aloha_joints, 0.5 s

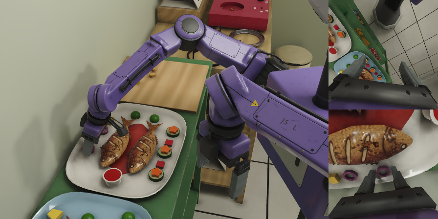R joints 119 34 46 81 -58 -72 87, 642 -269 31, 28 -14 -95, 46 89 0, 47. L joints 155 41 62 111 -3 -114 119, 370 139 266, 0 0 -100, -37 93 0, 94. Torso joints 769. Base. Camera 589 638 844, -16 -78 -61, -98 21 0
[2.707, 0.710, 1.077, 1.942, -0.060, -1.985, 2.072, 1.00, 2.075, 0.593, 0.807, 1.416, -1.017, -1.265, 1.523, 0.50, 0.769, 0.000, 0.000, 0.000]

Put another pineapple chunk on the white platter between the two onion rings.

[2.706, 0.707, 1.077, 1.941, -0.060, -1.984, 2.072, 1.00, 2.211, 0.819, 0.809, 1.530, -0.953, -1.431, 1.331, 0.50, 0.769, 0.000, 0.000, 0.000]
